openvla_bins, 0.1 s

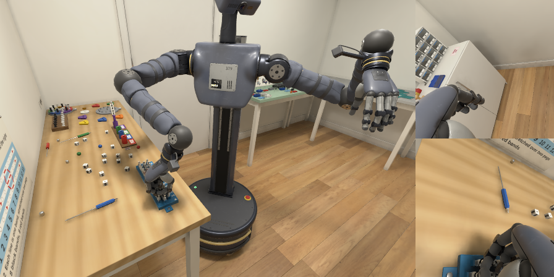R -152 189 684, 16 86 49, -99 17 2, 0, tips 18 40 107, 20 51 108, 7 44 67, -10 42 60, -21 41 54. L 442 -58 588, -3 88 46, 25 -44 86, 96, tips 15 12 123, 21 -106 124, 4 -106 125, -13 -107 122, -28 -104 102. Base. Camera 530, 3 -88 -47

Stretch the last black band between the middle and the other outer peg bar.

129 128 127 137 125 133 1 128 128 128 128 128 128 128 128 128 128 128 128 128 128 128 128 128 128 128 128 128 255 128 128 128 128 128 128 128 128 128 128 128 128 128 128 128 128 128 128
